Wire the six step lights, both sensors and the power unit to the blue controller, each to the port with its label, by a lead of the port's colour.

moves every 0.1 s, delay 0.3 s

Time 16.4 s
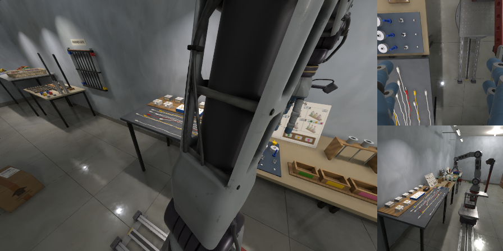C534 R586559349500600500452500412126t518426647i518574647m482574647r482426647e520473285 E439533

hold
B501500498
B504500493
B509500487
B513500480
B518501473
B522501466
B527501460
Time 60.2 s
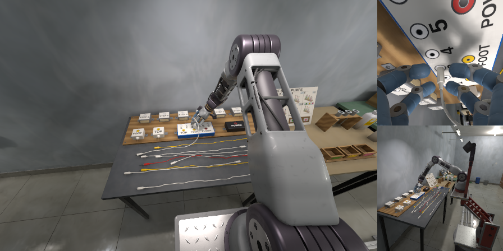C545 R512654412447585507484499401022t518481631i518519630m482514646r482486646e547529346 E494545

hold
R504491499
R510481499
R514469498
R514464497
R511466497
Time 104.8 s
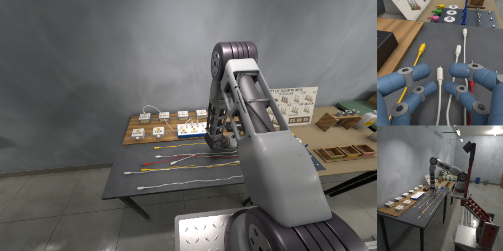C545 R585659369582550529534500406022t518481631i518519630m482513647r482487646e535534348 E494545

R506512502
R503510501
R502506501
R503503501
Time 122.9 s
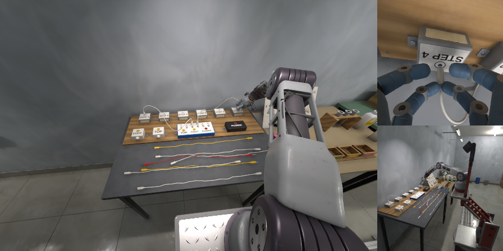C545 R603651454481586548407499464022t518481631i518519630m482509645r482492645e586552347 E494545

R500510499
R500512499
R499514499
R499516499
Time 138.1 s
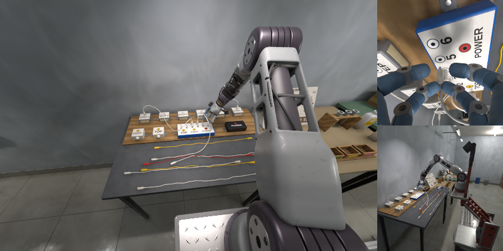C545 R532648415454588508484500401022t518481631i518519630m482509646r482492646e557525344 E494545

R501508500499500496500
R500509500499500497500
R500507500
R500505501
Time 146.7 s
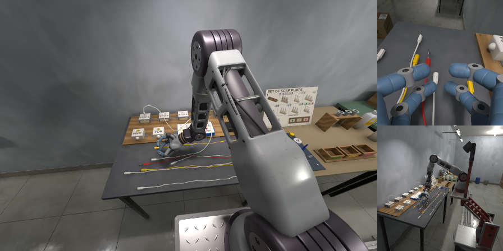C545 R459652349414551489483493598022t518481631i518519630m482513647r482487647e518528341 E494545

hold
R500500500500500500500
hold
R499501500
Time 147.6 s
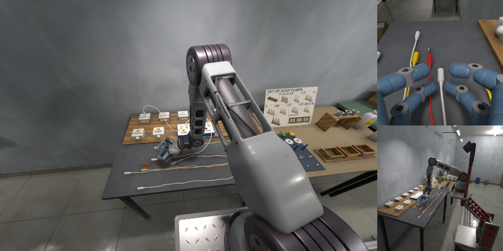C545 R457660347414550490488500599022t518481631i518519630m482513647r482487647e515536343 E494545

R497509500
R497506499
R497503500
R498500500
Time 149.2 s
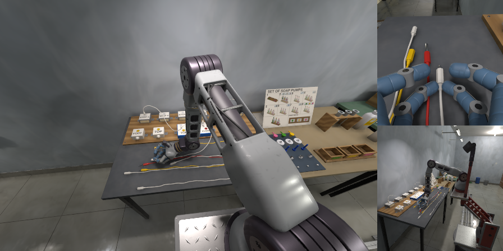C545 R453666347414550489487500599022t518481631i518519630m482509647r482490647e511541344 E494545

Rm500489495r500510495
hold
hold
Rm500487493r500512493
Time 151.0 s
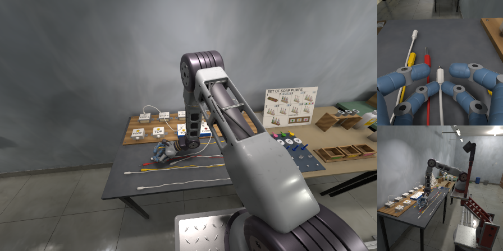C545 R453661347414550489488500599022t518481631i518519630m482508646r482491646e512536342 E494545

R500491500
hold
hold
R495495507504500500500
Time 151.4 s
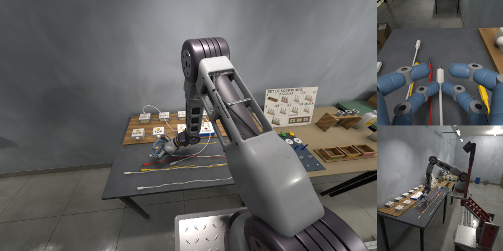C545 R453654347414550488487500599022t518481631i518519630m482508646r482491646e513530340 E494545

R490489516508499499500
R483481525512498499500
R478476531516497499500
R475471534517497499500
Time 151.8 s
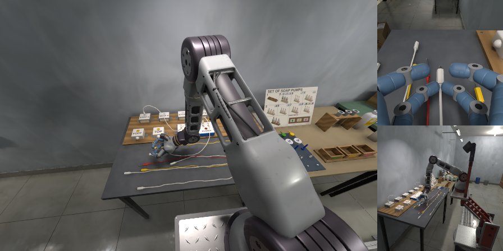C545 R451652351414551491486495599022t518481631i518519630m482508646r482491646e513527338 E494545

R475469534517498499500
R475468533517499499500
R475468533517499499500
R475467533517499498500
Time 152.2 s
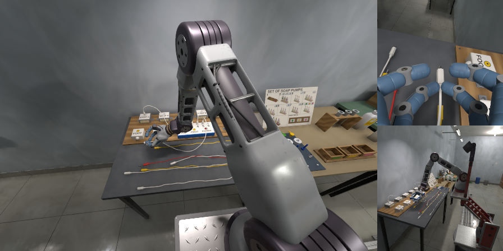C545 R440640365415553500482471594022t518481631i518519630m482508646r482491646e510519332 E494545

R476467533517500498500
R476467533517500499500
R476469534516501499500
R476471536516502498500
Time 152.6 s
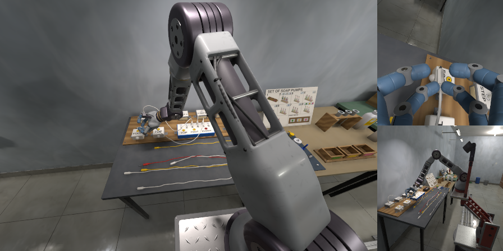C545 R429625380417554512479449584022t518481631i518519630m482508646r482491646e507513327 E494545

R476473538516502498500
R477479541516503497500
R479485544516504496500
R486490546515505494500
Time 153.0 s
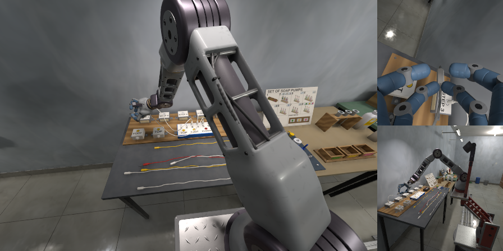C545 R419613396418551526479431569022t518481631i518519630m482508646r482491646e504512324 E494545

R494493547514507493500
R506496544513509491500
R517500540511510489500
R529505534507510487500
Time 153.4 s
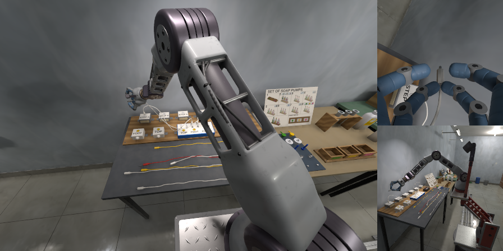C545 R412607416425550543477419554022t518481631i518519630m482508646r482491646e500518326 E494545

R537508530505511486500
R544509525503511486500
R546510520502510485500
R548510516501510485500
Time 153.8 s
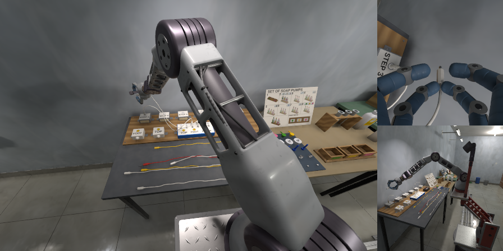C545 R424609432442556559469418548022t518481631i518519630m482508646r482491646e501520328 E494545

R548510513499510485500
R549510510498509485500
R550510507497509485500
R550509505496509484500
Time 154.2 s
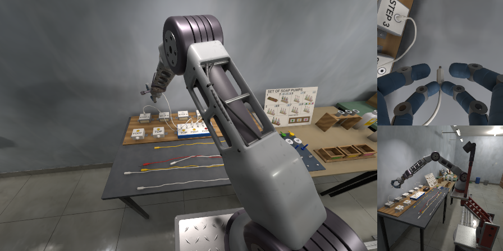C545 R445613439464566567459425552022t518481631i518519630m482508646r482491646e505519330 E494545

R549508502495508484500
R550508500494507485500
R550508498493507485500
R548509496491507485500
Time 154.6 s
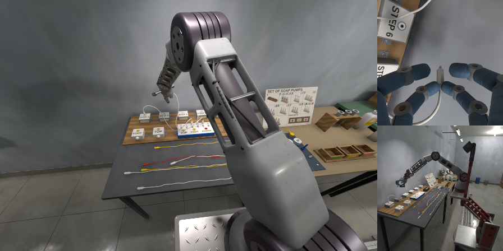C545 R468618442489575566450439561022t518481631i518519630m482508646r482491646e509517331 E494545

R547508495490507486500
R545509495490507487500
R544510496489507487500
R542512498488506487500
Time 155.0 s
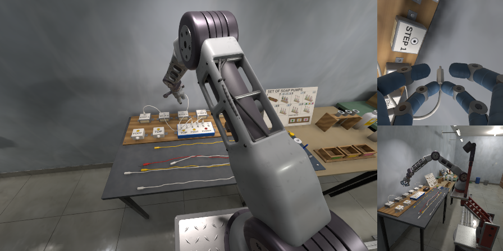C545 R490622440512582556445459573022t518481631i518519630m482508646r482491646e513518333 E494545

R540514501488506488500
R536519510488506490500
R530526519489505493500
R526532521492504495500
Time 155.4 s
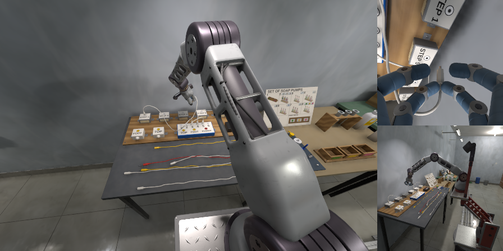C545 R509627439532586539447482583022t518481631i518519630m482508646r482491646e517524338 E494545

R521534517494504496500
R515530511496502498500
R509524506498501499500
R504512502
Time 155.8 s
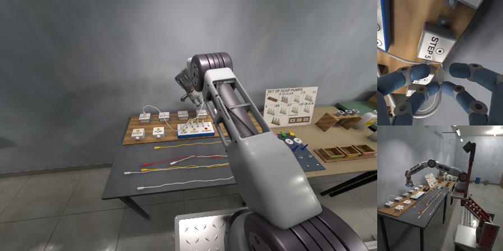C545 R521640446542587524452498588022t518481631i518519630m482508646r482491646e520546349 E494545

R501505501
hold
hold
hold
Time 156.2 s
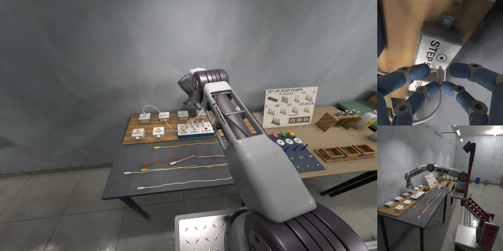C545 R523646448543588522453501588022t518481631i518519630m482508646r482491646e521554351 E494545

R498504500
R496508500500499499500
R497509500
R498508500
R499507500
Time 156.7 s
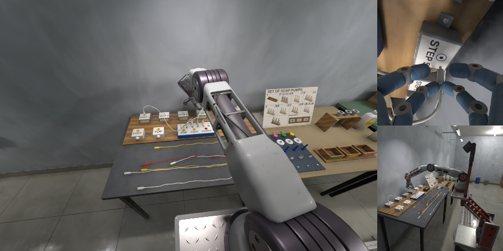C545 R523648448543587522453501588022t518481631i518519630m482508646r482491646e520555351 E494545

R499506499
R500505500
R500507500
R500509500
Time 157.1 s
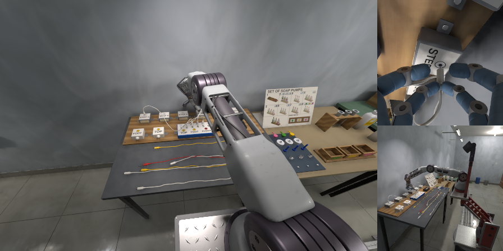C545 R522651448543587523452501588022t518481631i518519630m482508646r482492646e520557351 E494545

R500510499
R501512499
R501514499
R501516499
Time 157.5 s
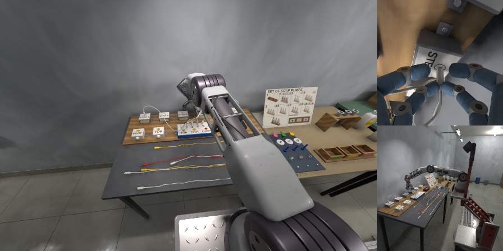C545 R522652448544587523452501588022t518481631i518519630m482508645r482491645e519559351 E494545

R501515499
hold
R501513499
R501506499
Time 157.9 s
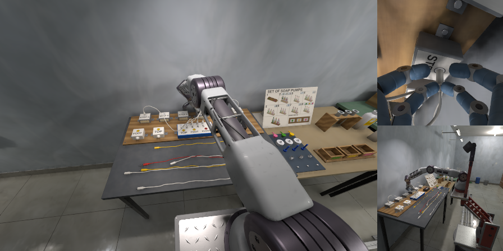C545 R522654448544586524452500588022t518481631i518519630m482508645r482491645e519560352 E494545

R501498499
R501497499
Rm500488495
Rm500487494
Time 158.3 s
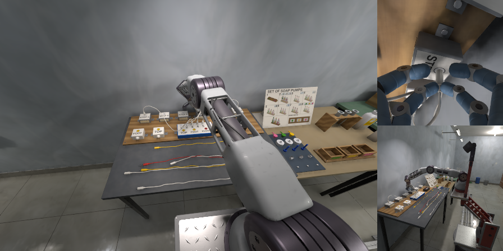C545 R522654448544586523452501588022t518481631i518519630m482508645r482491645e519559351 E494545

hold
Rm500506500r500494500
Rm500511499r500489499
hold
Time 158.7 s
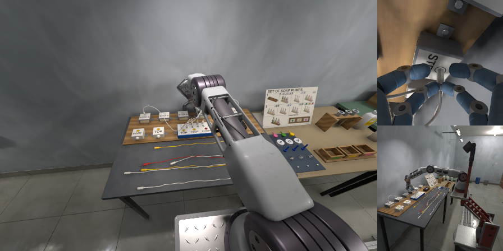C545 R522653448543587523452501588022t518481631i518519630m482508645r482492646e519559351 E494545

Rm500507500r500493500
Rm500499501r500501501
Rm500496502r500504502
Rm500495501r500505501
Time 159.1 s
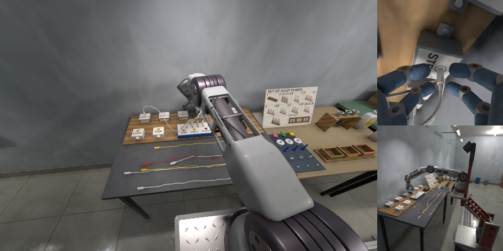C545 R522653448543587523452501588022t518481631i518519630m482518644r482482645e520559351 E494545

Rm500496501
Rr500502500
hold
hold
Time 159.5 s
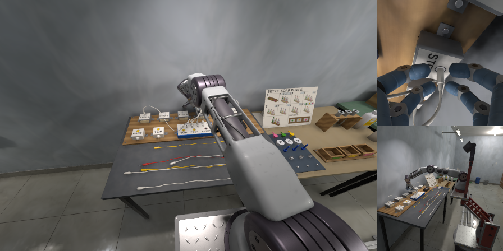C545 R522653448543587523452501588022t518481631i518519630m482514646r482486646e520559351 E494545

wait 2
R495490498
R491480496
R487468494499501501500
R487464494
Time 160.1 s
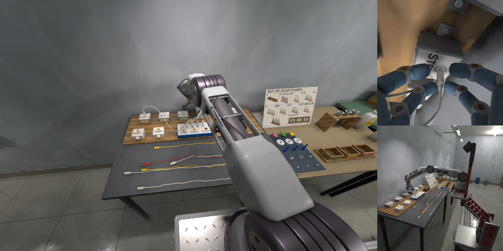C545 R521652447543587523452501588022t518481631i518519630m482513647r482487646e519558351 E494545

R490465494
R494472493498499501500
R494478483494498504500
R493482472489498508500
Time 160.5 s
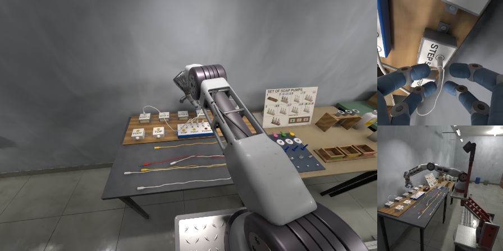C545 R516637445543588522453501588022t518481631i518519630m482513647r482487646e517547348 E494545

R493488465486497510500
R493494463486496512500
R492496461486496513500
R491495460486496514500
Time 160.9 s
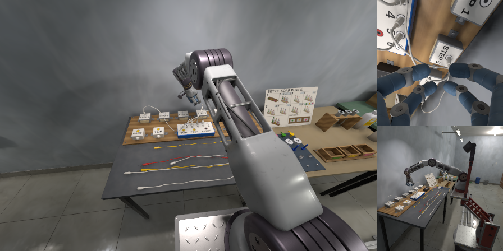C545 R513630434533594511449508586022t518481631i518519630m482513647r482487646e519534344 E494545

R490495459487497515500
R490496459487497515500
R489499459488497515500
R488502459488497515500
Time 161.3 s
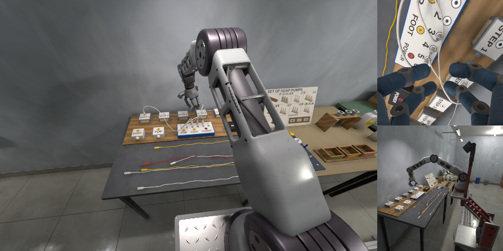C545 R508628416514599494442513580022t518481631i518519630m482513647r482487646e524522339 E494545

R488505458488498516500
R488508459488499516500
R488511459489500516500
R488513459489501517500
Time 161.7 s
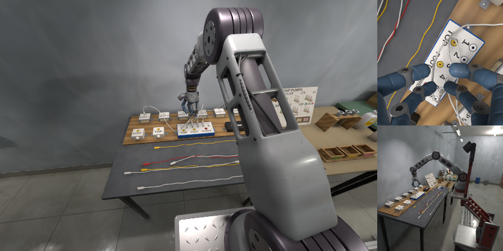C545 R503628397492597477435513575022t518481631i518519630m482513647r482487646e528515336 E494545

R488514460489502517500
R488516461490503516500
R488518462490504516500
R489519463490505516500
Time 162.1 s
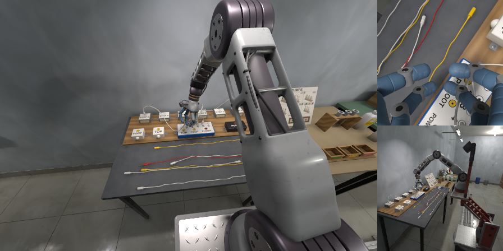C545 R497633379470587462433509574022t518481631i518519630m482513647r482487646e531514336 E494545

R490520464491507516500
R490520465492509515500
R491519467493511514500
R492520468494512514500
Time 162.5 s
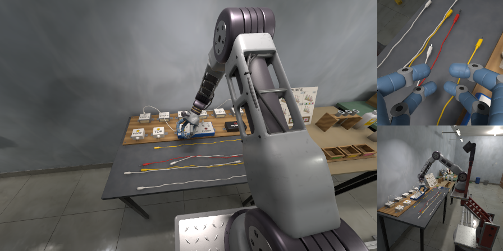C545 R492641363447572454438504578022t518481631i518519630m482513647r482487646e534518339 E494545

R494523471495513512500
R495526475496513510500
R498526483498509506500
R499523492499504503500
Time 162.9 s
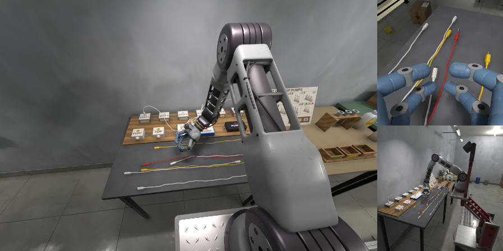C545 R487649349427555460452501588022t518481631i518519630m482513647r482487646e538525344 E494545

R500514497
hold
R500500500
hold
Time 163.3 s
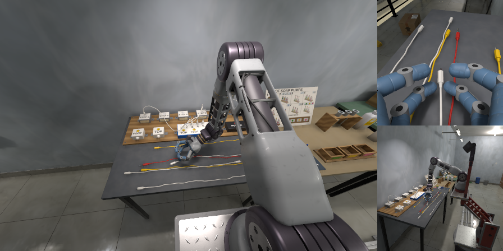C545 R487658344420549465460500592022t518481631i518519630m482513647r482487646e539535348 E494545

R499501500
R496505499
R492510497500501499500
R491513497
R493514497
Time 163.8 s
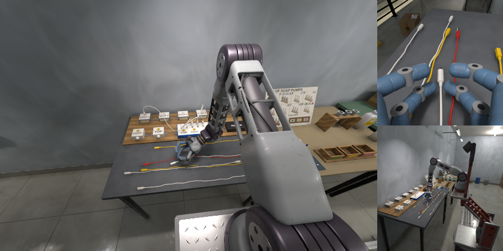C545 R486659344420549465460500591022t518481631i518519630m482513647r482487646e539536349 E494545

R496513498
R497510499
R497506499
R497502499
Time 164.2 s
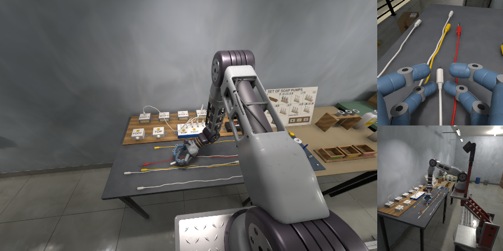C545 R483665343421550465460500592022t518481631i518519630m482513647r482487646e536540350 E494545

hold
hold
hold
Rm500495500r500505500
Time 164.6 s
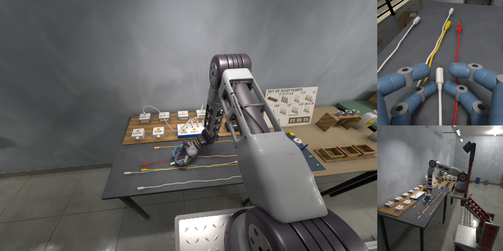C545 R482667343421550466460500592022t518481631i518519630m482513647r482487646e535542350 E494545

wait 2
Rr500504500
Rm500496499r500505500
Rm500494498r500507499
Rm500493498r500508498
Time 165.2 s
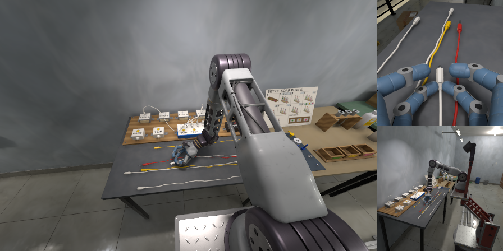C545 R482667343421550466460500592022t518481631i518519630m482510647r482490647e535542350 E494545

Rm500491497r500509497
Rm500490496r500509495
Rm500489495r500509494
hold
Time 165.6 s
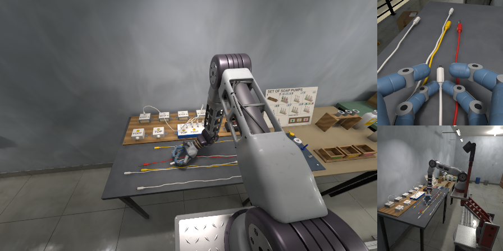C545 R482667343421550466460500592022t518481631i518519630m482510647r482491648e535542350 E494545

hold
Rm500487493r500514492
Rr500515492
hold
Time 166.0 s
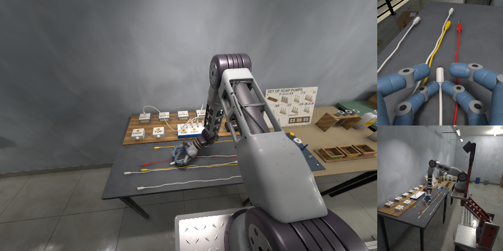C545 R482667343421550466460500592022t518481631i518519630m482509647r482491646e535542350 E494545

hold
Rr500514493
hold
hold
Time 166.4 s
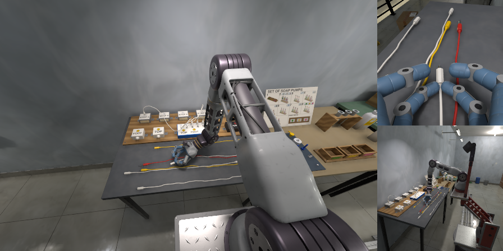C545 R482667343421550466460500592022t518481631i518519630m482508646r482491646e535542350 E494545

hold
hold
R500494500
R500487500
R500479500
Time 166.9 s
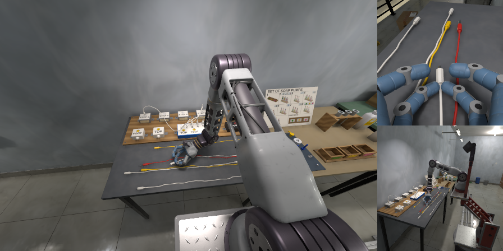C545 R482667343421550466460500592022t518481631i518519630m482508646r482491646e535542350 E494545

R500475499
R500477499
R499484500
R499492500
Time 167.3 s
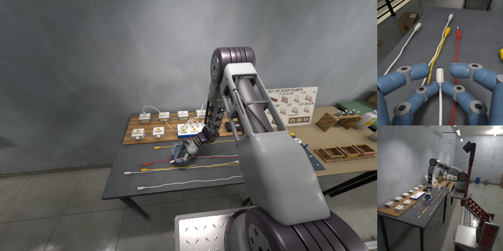C545 R482659343421550466461500592022t518481631i518519630m482508646r482491646e535534348 E494545

hold
hold
R500494508501497497500
R501488517502493494500
